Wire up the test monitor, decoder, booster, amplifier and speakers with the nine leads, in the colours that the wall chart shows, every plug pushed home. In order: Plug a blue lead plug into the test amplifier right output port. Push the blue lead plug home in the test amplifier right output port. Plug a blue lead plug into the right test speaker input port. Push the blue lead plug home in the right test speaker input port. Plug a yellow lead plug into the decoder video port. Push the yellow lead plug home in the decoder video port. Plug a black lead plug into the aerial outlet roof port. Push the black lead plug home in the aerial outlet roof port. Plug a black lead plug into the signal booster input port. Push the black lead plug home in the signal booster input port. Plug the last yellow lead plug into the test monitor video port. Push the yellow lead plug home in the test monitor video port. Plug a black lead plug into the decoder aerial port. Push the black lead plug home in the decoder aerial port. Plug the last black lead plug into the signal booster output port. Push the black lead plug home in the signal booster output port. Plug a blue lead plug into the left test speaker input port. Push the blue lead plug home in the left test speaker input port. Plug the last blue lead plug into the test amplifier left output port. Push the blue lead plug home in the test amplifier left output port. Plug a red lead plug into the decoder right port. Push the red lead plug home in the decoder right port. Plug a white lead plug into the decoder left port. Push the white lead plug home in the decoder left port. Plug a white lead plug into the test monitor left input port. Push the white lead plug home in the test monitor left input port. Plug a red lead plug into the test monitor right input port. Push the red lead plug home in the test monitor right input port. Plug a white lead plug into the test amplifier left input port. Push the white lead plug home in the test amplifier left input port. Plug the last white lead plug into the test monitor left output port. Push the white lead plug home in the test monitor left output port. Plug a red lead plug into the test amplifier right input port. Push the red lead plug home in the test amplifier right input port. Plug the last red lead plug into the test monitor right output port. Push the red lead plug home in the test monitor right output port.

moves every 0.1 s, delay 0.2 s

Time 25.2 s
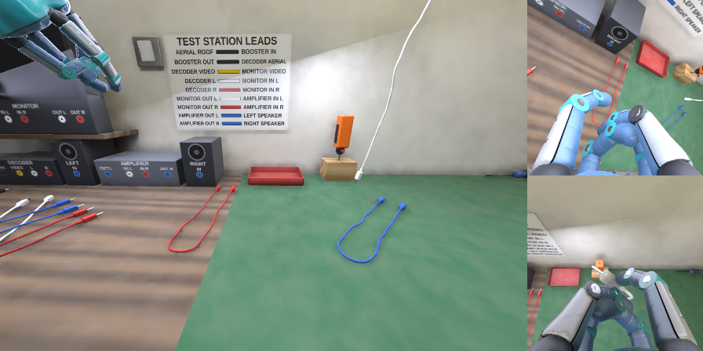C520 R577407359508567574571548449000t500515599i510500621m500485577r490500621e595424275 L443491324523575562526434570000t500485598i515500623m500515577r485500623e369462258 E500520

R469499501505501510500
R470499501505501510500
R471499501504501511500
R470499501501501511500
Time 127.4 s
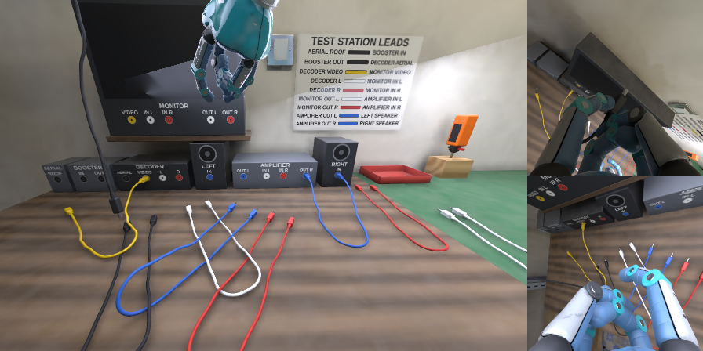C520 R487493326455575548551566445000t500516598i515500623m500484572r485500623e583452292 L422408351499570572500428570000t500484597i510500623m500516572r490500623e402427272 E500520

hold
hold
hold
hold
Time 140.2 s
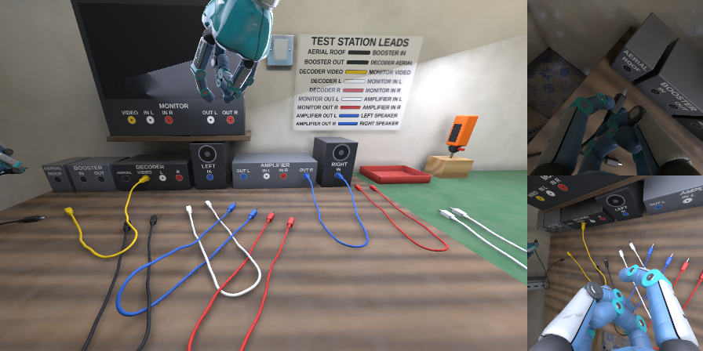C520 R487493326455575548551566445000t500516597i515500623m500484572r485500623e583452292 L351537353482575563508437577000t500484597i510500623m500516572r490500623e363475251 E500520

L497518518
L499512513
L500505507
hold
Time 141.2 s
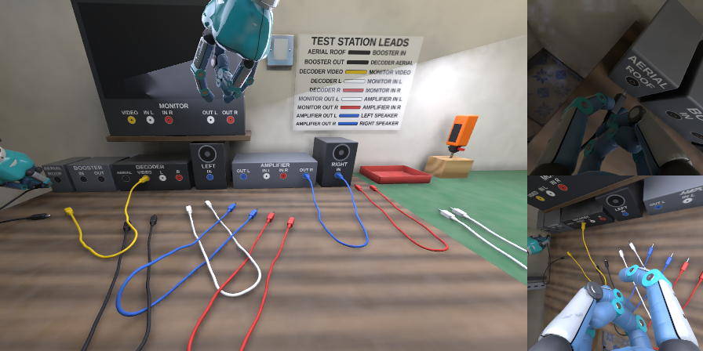C520 R487493326455575548551566445000t500516597i515500623m500484572r485500623e583452292 L349548362481575564508437577000t500484597i510500623m500516572r490500623e369484260 E500520

L500497504500501500500
L500498504
L500498504
L500498505
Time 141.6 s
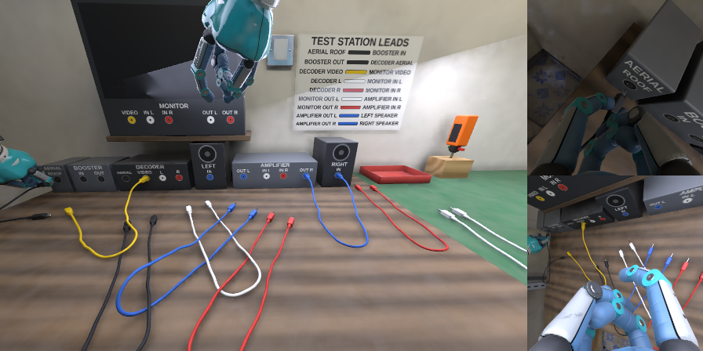C520 R487493326455575548551566445000t500516598i515500623m500484572r485500623e583452292 L349547364482575564509437577000t500484597i510500623m500516572r490500623e370485262 E500520

L500499504
L500499503
L500498503
L500498504
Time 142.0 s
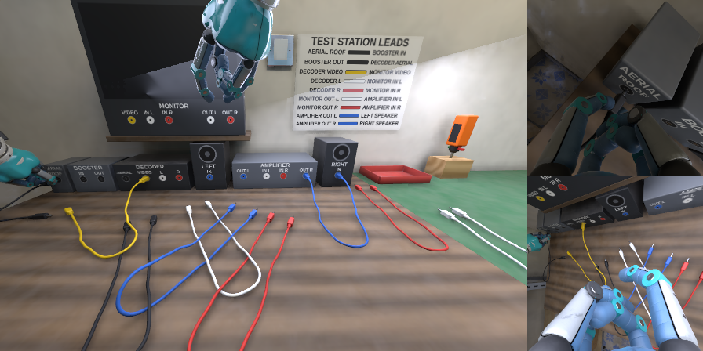C520 R487493326455575548551566445000t500516597i515500623m500484572r485500623e583452292 L349547366482575564509437577000t500484597i510500623m500516572r490500623e372486264 E500520

L501499505500500500500
L501499505
L501498505
hold
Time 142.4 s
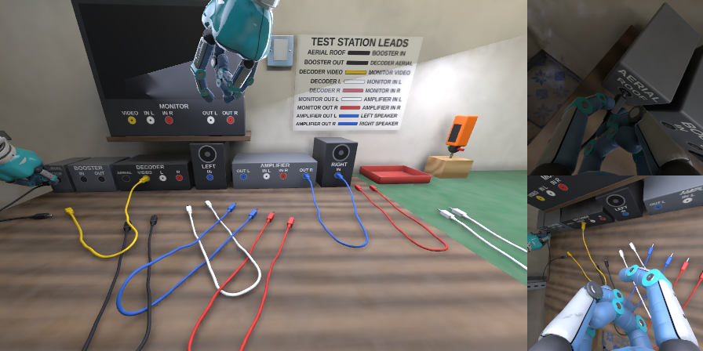C519 R487493326455575548551566445000t500516597i515500623m500484572r485500623e583452293 L349547367482575563509437577000t500484597i510500623m500516572r490500622e373486265 E500520

L501498501
L501499499
hold
hold
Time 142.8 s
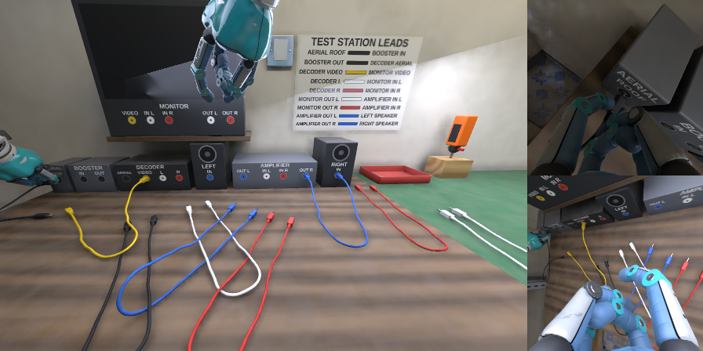C520 R487493326455575548551566445000t500516597i515500623m500484572r485500623e583452292 L349547366482575563509437577000t500484597i510500623m500516572r490500622e372486265 E500520

hold
Li508500500r492500500
Li509500500r491500500
Li509500499r491500499
L500498499i505500500r495500500
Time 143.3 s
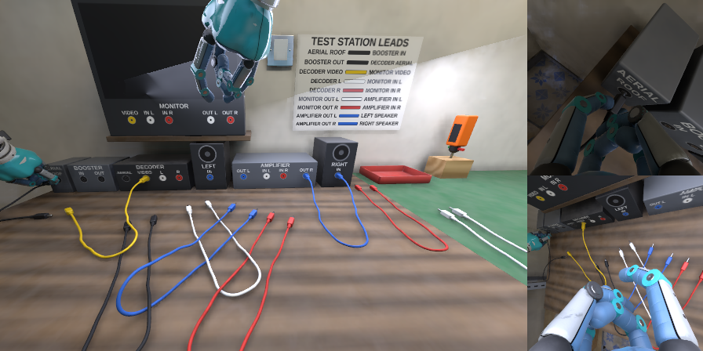C520 R487493326455575548551566445000t500517597i515500623m500484572r485500623e583452292 L349547367482575564509437577000t500484597i514500622m500516572r486500622e372486265 E500520

Li500500501r500500501
Li497500501r503500501
Lr503500501
hold
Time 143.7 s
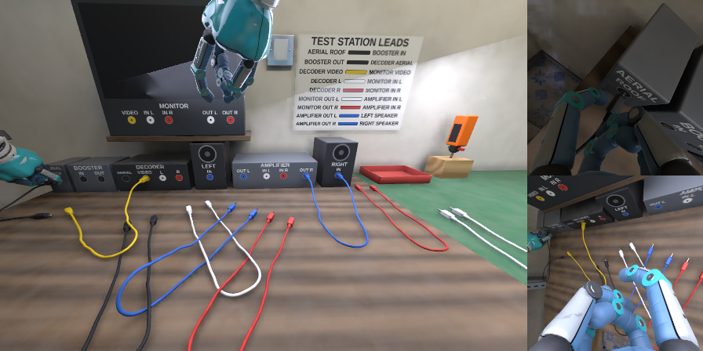C520 R487493326455575548551566445000t500516597i515500623m500484572r485500623e583452292 L349547367482575564509437577000t500484597i518500623m500516572r483500623e372486265 E500520

hold
L499499494
L499500488
L499501488
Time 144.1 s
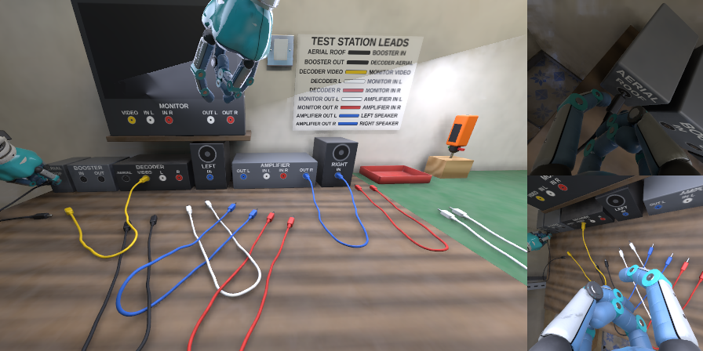C520 R487493326455575548551566445000t500516597i515500623m500484572r485500623e583452292 L349547366482575564509437577000t500484597i516500623m500516572r485500623e372486264 E500520

L500502491
hold
L500500498
hold
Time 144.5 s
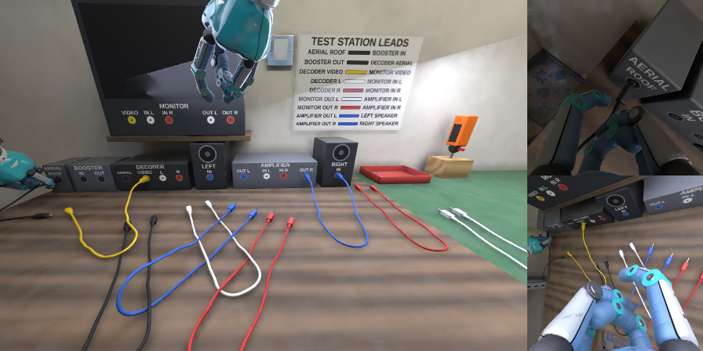C520 R487493326455575548551566445000t500516597i515500623m500484572r485500623e583452292 L349548362482575563509437577000t500484597i516500623m500516572r485500623e369485261 E500520

hold
Li491500500r509500500
Li483500491r518500490
Li482500489r518500489
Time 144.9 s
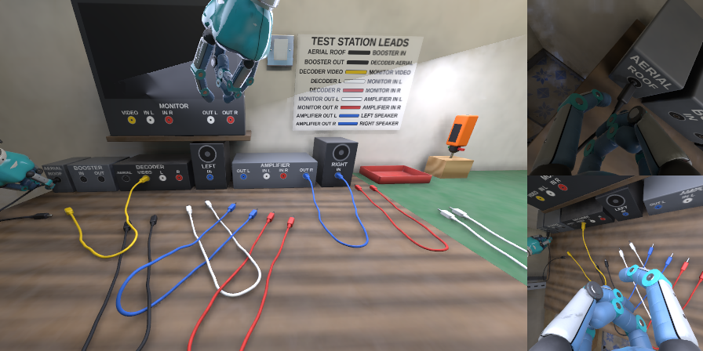C520 R487493326455575548551566445000t500516597i515500623m500484572r485500623e583452292 L349549362482575564509437577000t500484597i514500623m500516572r486500623e369485261 E500520

Li484500489r516500489
Li483500488r517500488
Lr517500488
hold
hold
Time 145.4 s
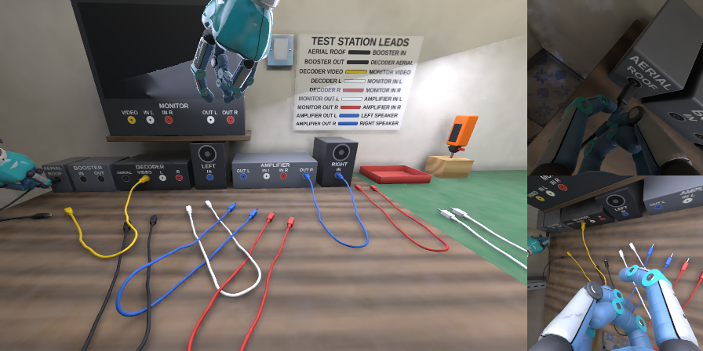C520 R487493326455575548551566445000t500517597i515500623m500484572r485500623e583452292 L349549362482575564509437577000t500484597i507500619m500516572r494500620e369485261 E500520

hold
L500498501
L500498504
L501498506
L503497508
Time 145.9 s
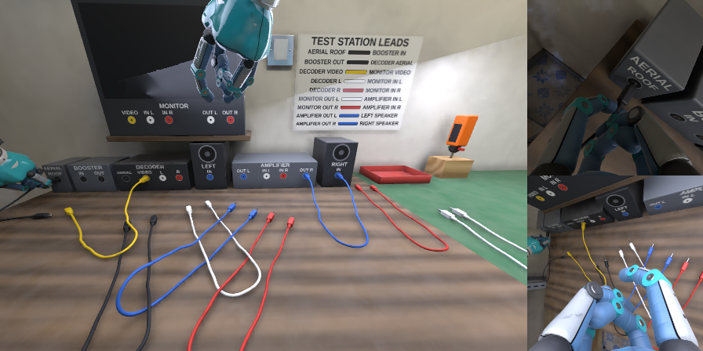C519 R487493326455575548551566445000t500516597i515500623m500484572r485500623e583452292 L349549363482575563509437577000t500483597i506500619m500516572r494500619e370486262 E500520

L503497510
L503496511
L504495514
L504495516
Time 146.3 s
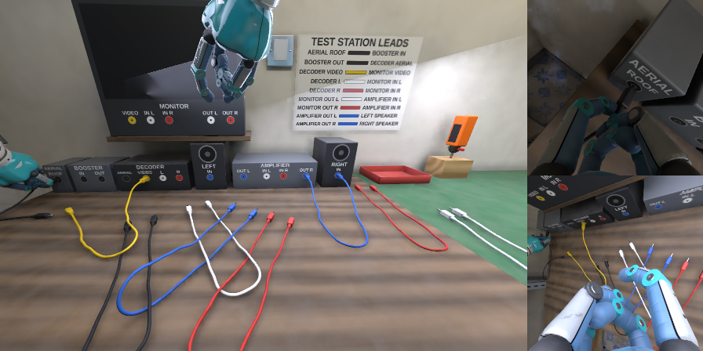C519 R487493326455575548551566445000t500517597i515500623m500484572r485500623e583452293 L349549364481576562509438578000t500484596i504500618m500516572r498500617e372487264 E500520

hold
hold
L503495508
L502496502
